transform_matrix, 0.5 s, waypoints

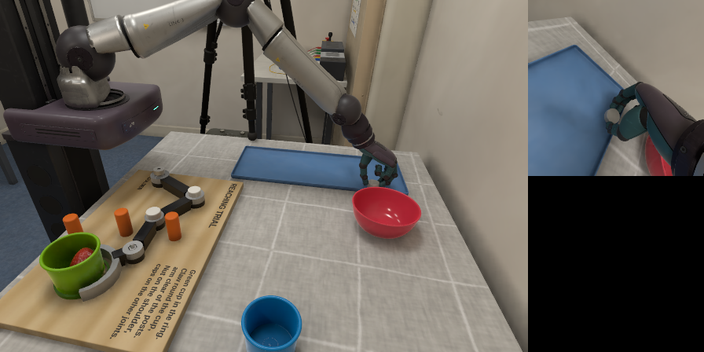R 756 130 29, 0 0 -100, 99 13 0, 25, tips 15 25 124, 24 65 125, 7 66 125, -9 40 60, -21 39 54. Base. Camera 578 -665 498, -14 84 -52, 98 17 1
matrix: -0.135 0.991 0.000 0.756 0.991 0.135 -0.004 0.130 -0.004 0.000 -1.000 0.029; gripper: 0.025; thumb: 0.015 0.025 0.124; index: 0.024 0.065 0.125; middle: 0.007 0.066 0.125; ring: -0.009 0.040 0.060; little: -0.021 0.039 0.054
base: 0.000 0.000 0.000

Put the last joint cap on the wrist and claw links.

matrix: -0.135 0.991 0.000 0.718 0.991 0.135 -0.004 0.103 -0.004 0.000 -1.000 0.126; gripper: 0.011; thumb: 0.016 0.037 0.121; index: 0.023 0.059 0.124; middle: 0.007 0.061 0.124; ring: -0.010 0.042 0.056; little: -0.021 0.040 0.052
